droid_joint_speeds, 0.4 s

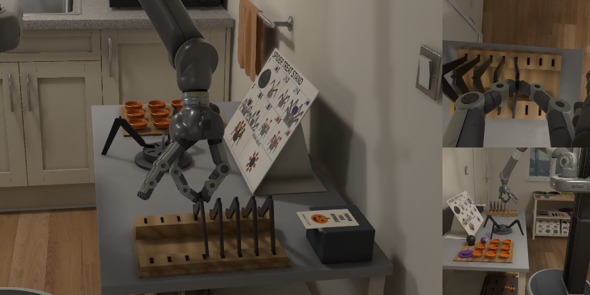R joints 45 58 9 90 130 -34 20, 523 -479 135, 0 -39 -92, -100 1 0, 0, tips 0 -11 175, 30 115 165, 0 11 177, -30 114 165. Torso joints 919. Base. Camera 263 -1825 781, 20 91 -37, 98 -21 3

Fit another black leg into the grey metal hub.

[0.25, -0.41, 0.10, 0.60, -0.59, 0.49, -0.62, 1.00, 0.000, 0.000, 0.000, 0.000, -0.023, 0.014, 0.000, 0.000, 0.000, 0.000, -0.025, 0.015, 0.000, 0.000, 0.000, 0.000]
